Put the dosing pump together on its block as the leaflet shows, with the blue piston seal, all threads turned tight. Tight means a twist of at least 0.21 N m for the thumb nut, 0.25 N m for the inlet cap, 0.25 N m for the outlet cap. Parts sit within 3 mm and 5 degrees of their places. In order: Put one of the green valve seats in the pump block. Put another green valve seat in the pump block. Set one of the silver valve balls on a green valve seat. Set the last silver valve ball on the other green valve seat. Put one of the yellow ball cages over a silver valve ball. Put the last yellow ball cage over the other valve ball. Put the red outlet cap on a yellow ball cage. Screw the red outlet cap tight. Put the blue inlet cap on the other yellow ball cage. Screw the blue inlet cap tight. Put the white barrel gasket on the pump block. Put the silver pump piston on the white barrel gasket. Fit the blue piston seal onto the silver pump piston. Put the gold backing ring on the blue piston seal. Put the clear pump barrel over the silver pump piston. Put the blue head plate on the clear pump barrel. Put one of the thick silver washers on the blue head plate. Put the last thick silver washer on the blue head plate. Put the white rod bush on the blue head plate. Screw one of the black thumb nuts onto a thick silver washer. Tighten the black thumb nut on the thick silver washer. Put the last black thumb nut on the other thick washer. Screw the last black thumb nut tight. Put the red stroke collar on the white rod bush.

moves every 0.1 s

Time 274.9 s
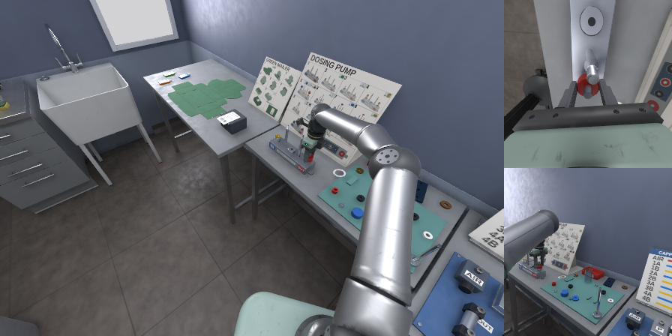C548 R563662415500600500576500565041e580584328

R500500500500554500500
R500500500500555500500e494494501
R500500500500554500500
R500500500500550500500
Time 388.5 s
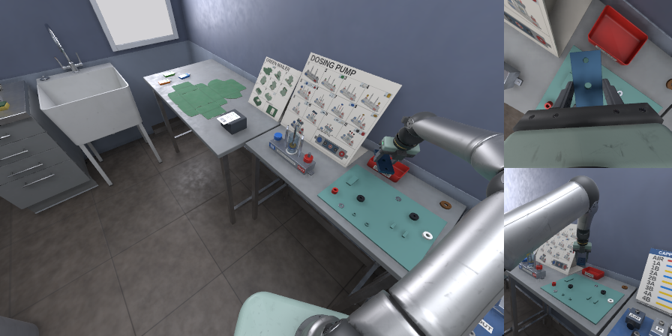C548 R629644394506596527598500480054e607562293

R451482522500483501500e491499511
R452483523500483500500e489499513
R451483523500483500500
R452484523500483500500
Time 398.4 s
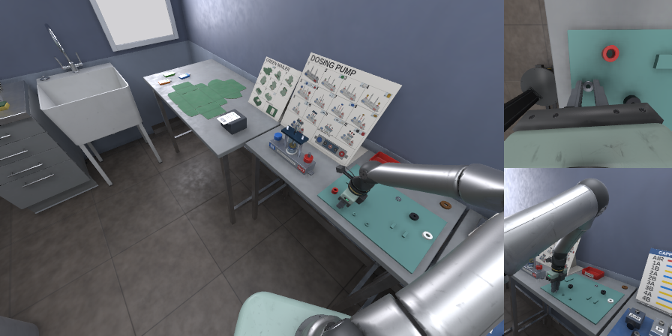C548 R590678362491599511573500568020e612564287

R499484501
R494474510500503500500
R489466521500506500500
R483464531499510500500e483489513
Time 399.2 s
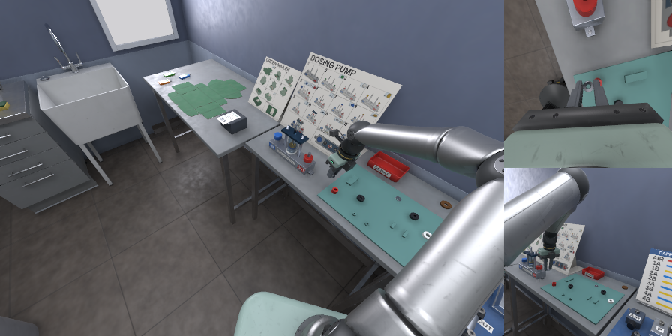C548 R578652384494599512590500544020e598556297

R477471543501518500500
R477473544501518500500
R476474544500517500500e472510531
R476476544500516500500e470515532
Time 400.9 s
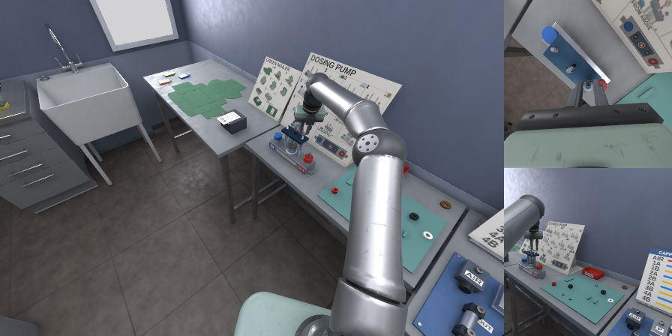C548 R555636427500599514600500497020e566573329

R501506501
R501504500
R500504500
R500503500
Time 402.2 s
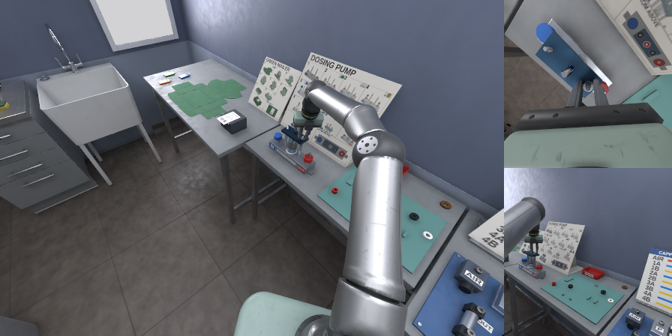C548 R555642427500599514600500497020e567575329

R500501500500500500508
hold
hold
hold
hold
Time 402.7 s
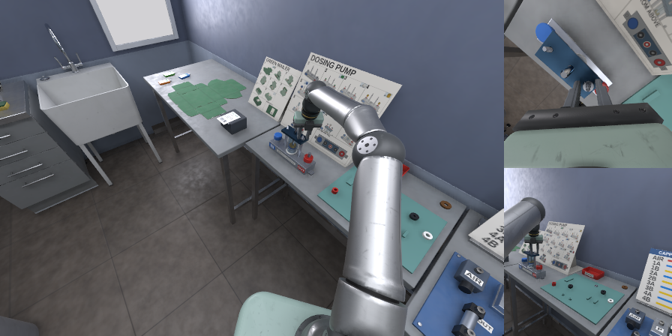C548 R555642427500599514600500497028e567575329

R500493500
R501486500
R502479498
R507477496
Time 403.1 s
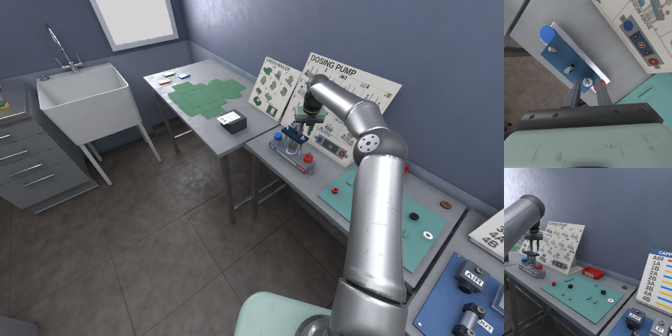C548 R556637426500599514600500497028e567572329

R520484489501500500500
R533495482502500500508e529481480
R542503477502500500500e536482474
R545508475503499500500e536483472
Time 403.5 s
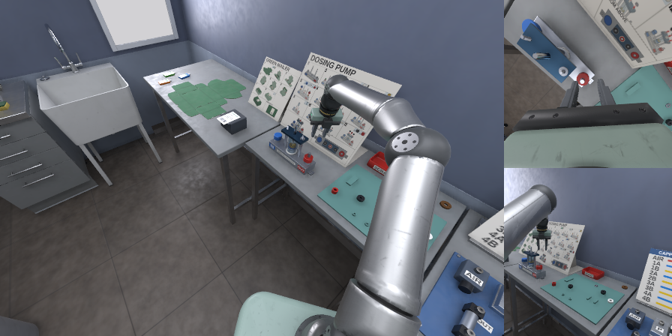C548 R571634418500599517600500497036e577565320

R545511474503499500500e533485470
R546512474503500500500e531489471
R545513475504500500500
R545514475504500500500
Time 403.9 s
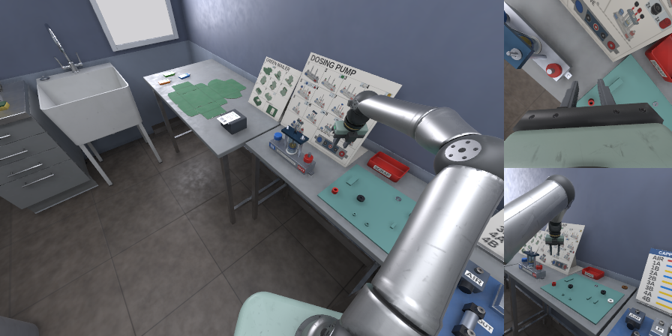C548 R591639406500597523600500498036e591559307

R545515475504500500500
R544515476504500500500
R544515475504499500500e526502473
R544517475504499500500e526506473
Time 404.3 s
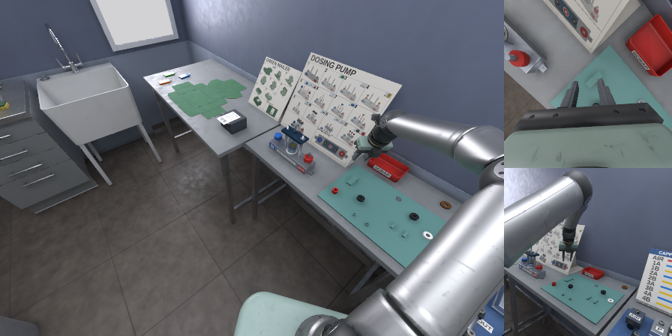C548 R611646395500596529600500499036e602558295

R545518475504500500500e524507474
R543518476504500500500e523509475
R543519476504500500500e523511475
R543520476504500500500e522514476
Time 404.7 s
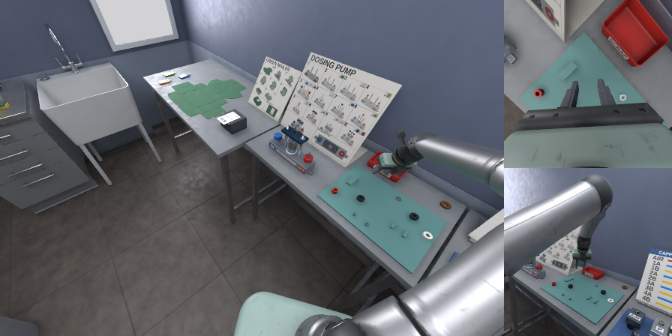C548 R631655384500594535600500499036e613563284

R543521476504500500500e522517477
R543522477503500500500e521520478
R540524478503500500500e519522480
R535525480502500499500e517523483
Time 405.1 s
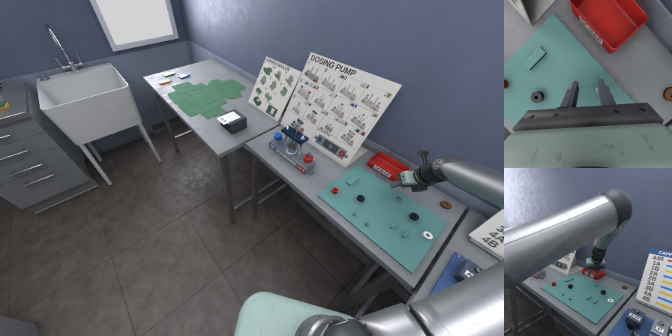C548 R649665374500592540600500499036e622571274

R523523487501500499500e512519491
R511520494e507514498
R504513498e503508501
Re501503501
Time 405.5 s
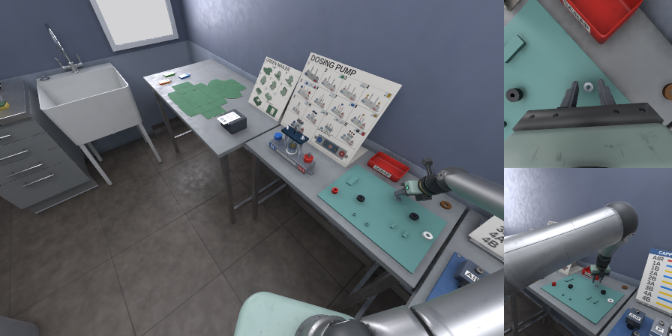C548 R654672371500591540600500499036e626578271

hold
hold
hold
R500506500
R500512500
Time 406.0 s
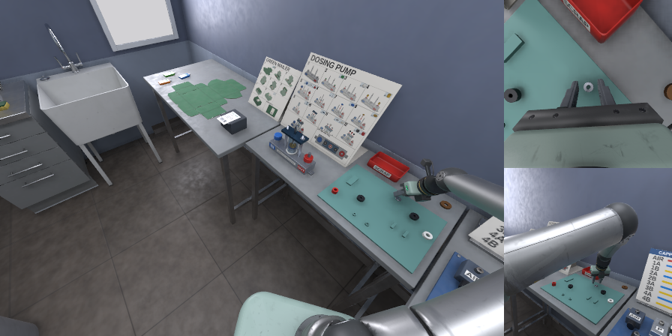C548 R654673371501592540600500499036e626579272

R500512500
R500508501
R500506500
R500504500
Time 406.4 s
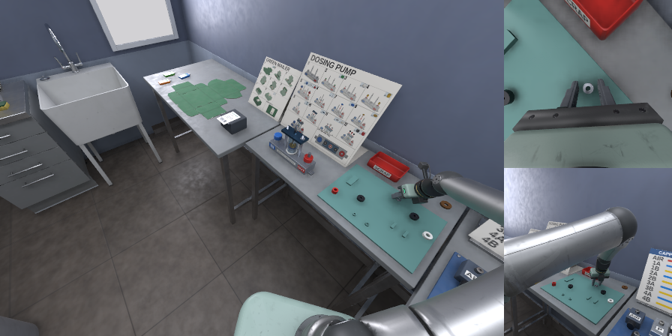C548 R654678371501592540600500499036e627581272

hold
hold
R500501500500500500481
hold
R500500500
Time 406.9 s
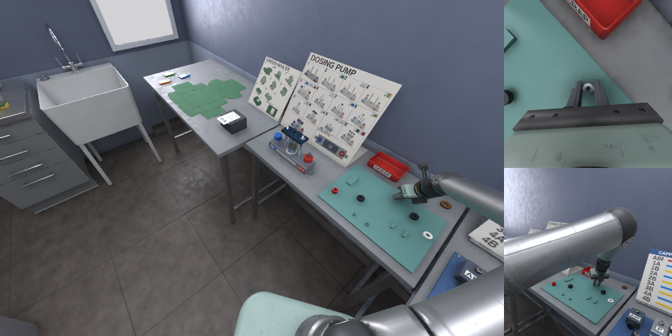C548 R654678371501591540600500499021e627581273

hold
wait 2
R500493500
R498484501
R488476507
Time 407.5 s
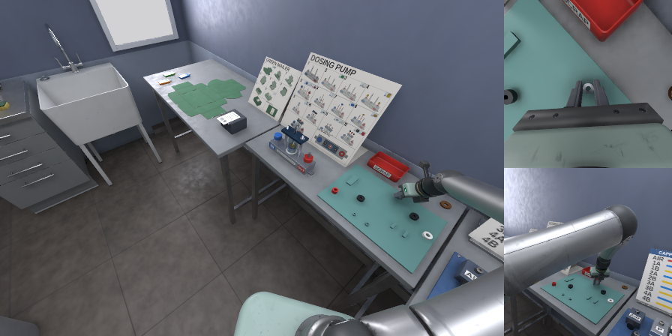C548 R654676371501591540600500499021e626579272

R476471516
R466470523
R460471526
R458473528
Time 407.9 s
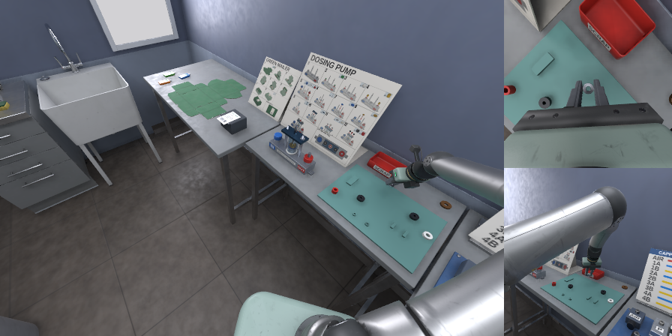C548 R640662381501592540600500499021e619568278

R457475528
R457476528e481485519
R456477529
R456477529
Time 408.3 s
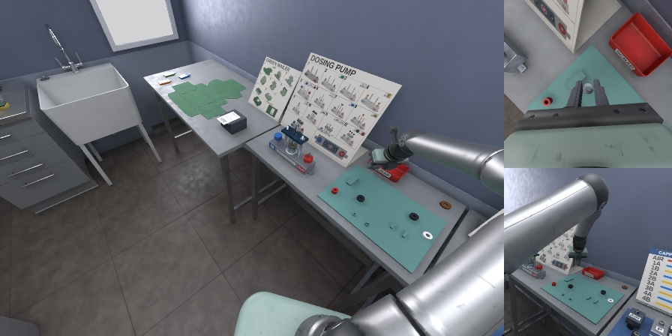C548 R620651393501592540600500499021e610561288

R456478529
R457479529
R456480530501499501500
R455480530e478498522
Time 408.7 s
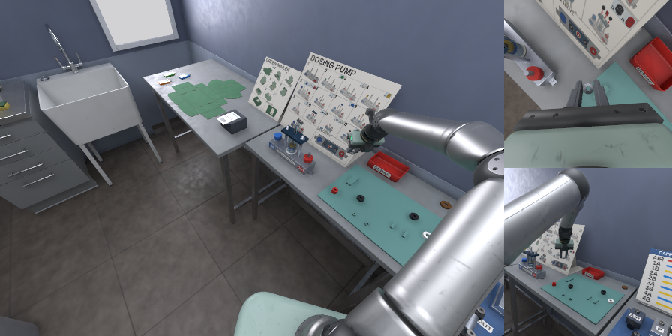C548 R603642405500591540600500499021e599557298

R455481529500500500500e476500523
R455482529e474502524
R455483530e473504525
R455483530e472506526
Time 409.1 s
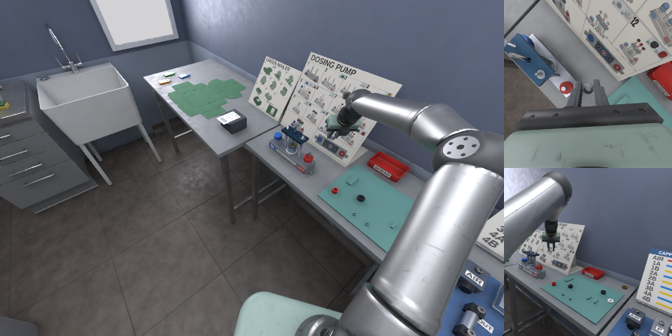C548 R581633420500591540600500500021e588557309

R454484531e471509527
R453486531e469512527
R453488531e466516528
R453491531e462521528
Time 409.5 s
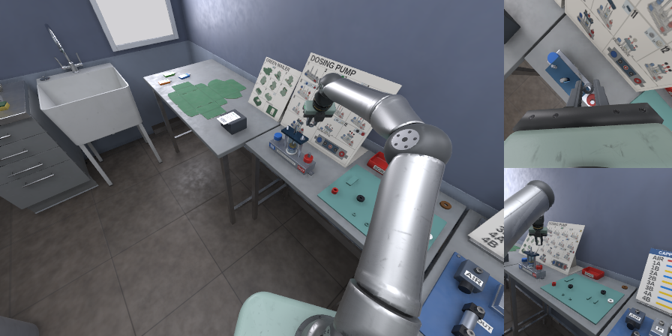C548 R560627434500591540600500500021e573563321

R454496530
R460505526
R469514520
R484520512
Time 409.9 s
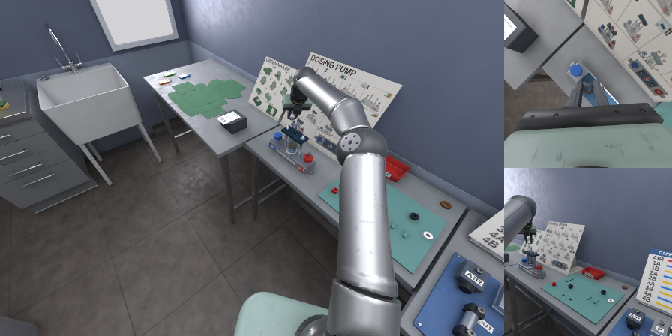C548 R542628445500592540600500500021e557575332

R495522505
R500515501
hold
R500501499
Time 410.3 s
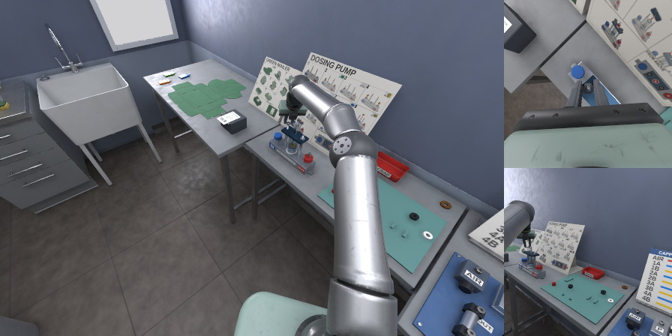C548 R541635446500591541600500500021e556578333

hold
hold
hold
R500501500
R500504500
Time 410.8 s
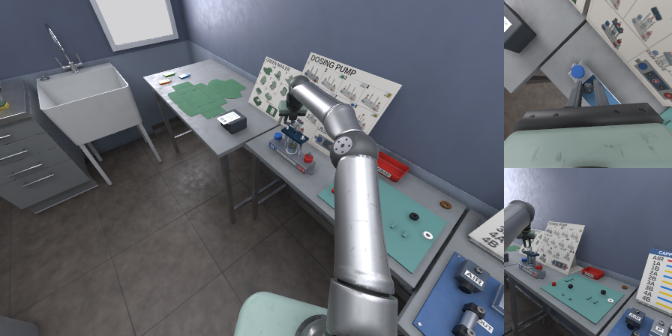C548 R541635446500591541600500500021e556578333

R500505500
R500505500
R500504500
R500504500
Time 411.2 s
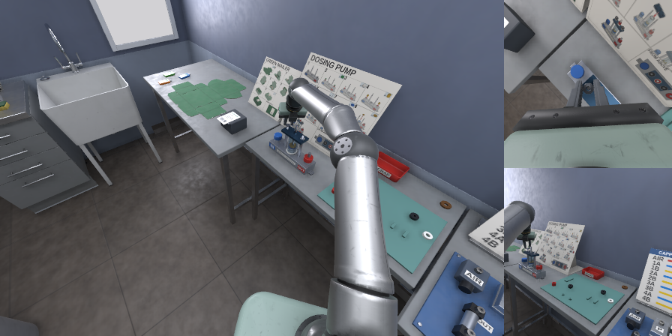C548 R541637446500591541600500500021e557578334

hold
hold
hold
R500504500
R500509500
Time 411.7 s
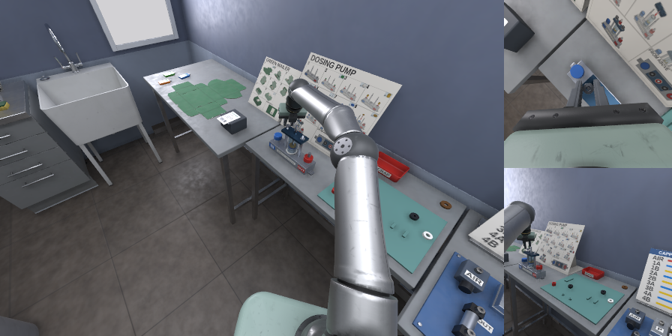C548 R541638446500591541600500500021e557579334

R500509500
R500506500
R500504500
R500503500500500500510
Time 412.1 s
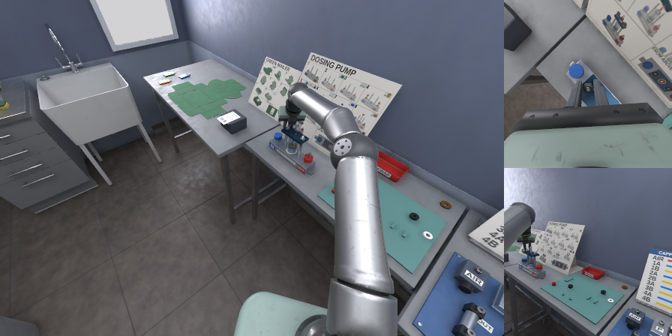C548 R541641446500591541600500500021e557579334

R500501500500500500507
hold
hold
hold
hold
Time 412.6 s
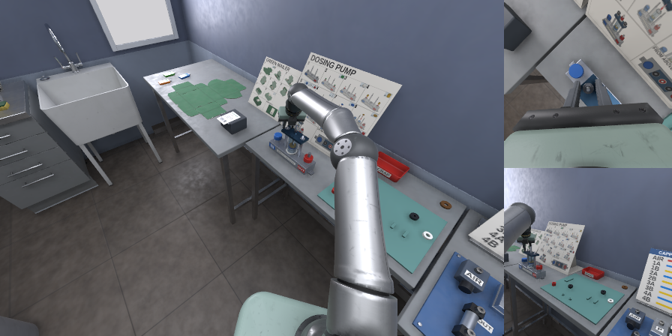C548 R541642446500591541600500500028e557580334

R500493500
R501485499
R503474496
R509467492
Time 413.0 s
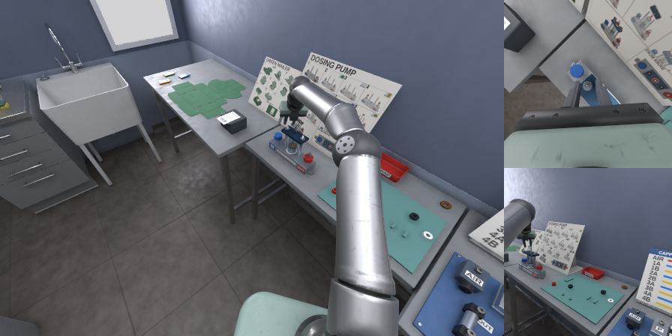C548 R542633445500591541600500500028e557577333

R519468482e522472483
R530476471499500500516e534466474
R537486465e537465468
R538495462499500500500e535469466
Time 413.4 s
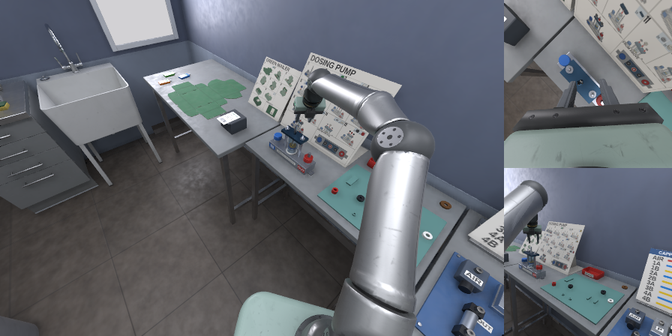C548 R553625434500591540600500500044e570563322

R539501461
R540504462498500500500
R540506462
R539508462498500500500
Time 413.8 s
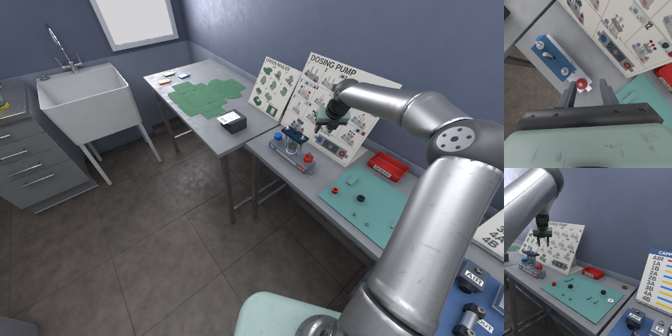C548 R573626415500592539600500500044e582551307

R539509462498500500500e524489469
R538511463498501501500e524492470
R539512463498501501500
R539513462498500500500
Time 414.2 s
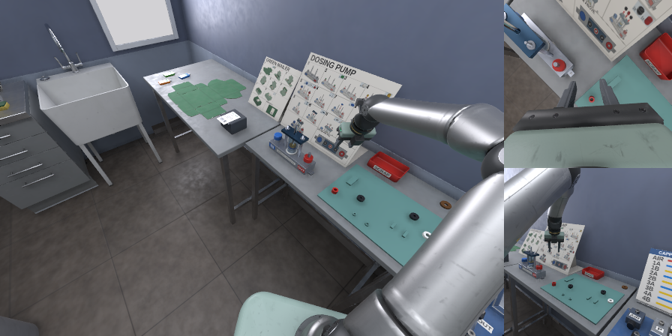C548 R590631398500593536600500499044e592547293

R538514463498500500500
R538514463498500500500
R538515463498500500500e518501473
R538516463498500500500e519503474
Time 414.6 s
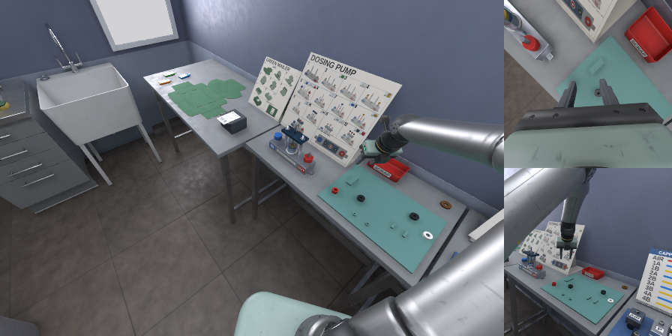C548 R607638381500594534600500499044e600545280

R538517464498500500500e517503475
R538517464498500500500e516504475
R538518464498501500500e516506475
R537518464e516508476
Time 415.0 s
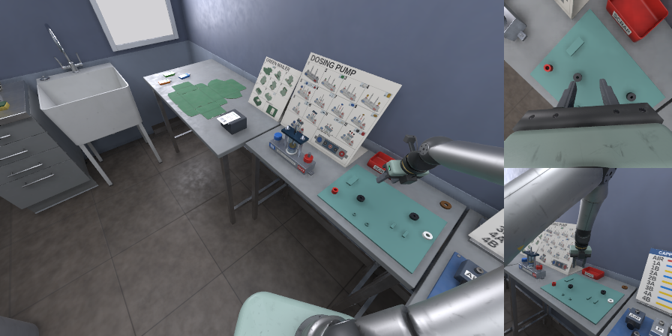C548 R624646365500595532600500498044e607548269

R537519464498500500500e515509476
R537519464e515511477
R537520464498500500500e515512477
R536521464e515514478
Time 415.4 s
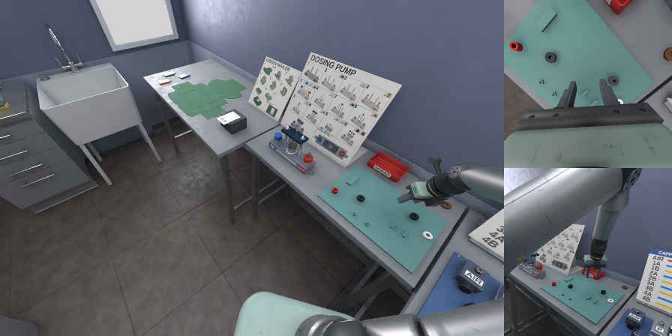C548 R641654348500596529600500498044e614552258

R536523465499501500500e515516478
R536524465499501500500e515517479
R534524467e514518481
R530525471499500499500e513519484
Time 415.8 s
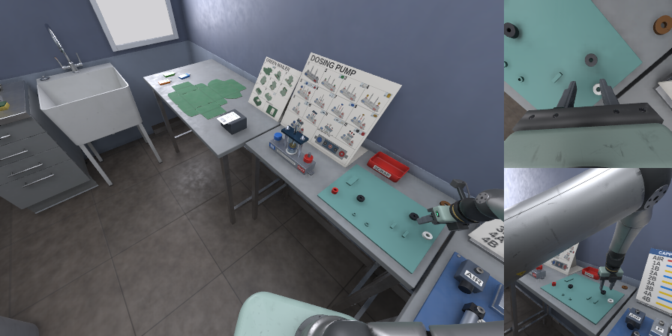C548 R656665333500596528600500498044e621560249

R521524480
R511520490
R504512496
R501504499
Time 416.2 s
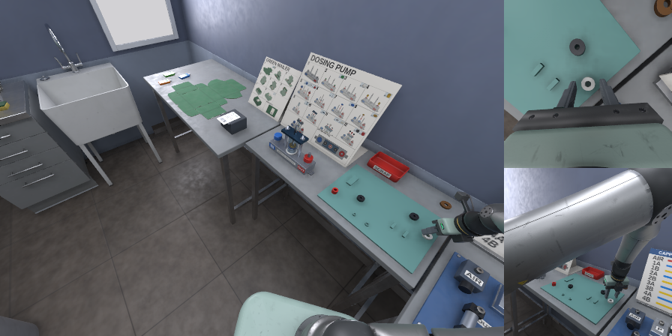C548 R660673329501596528600500498044e624566246

hold
hold
hold
R500506500
R500511500
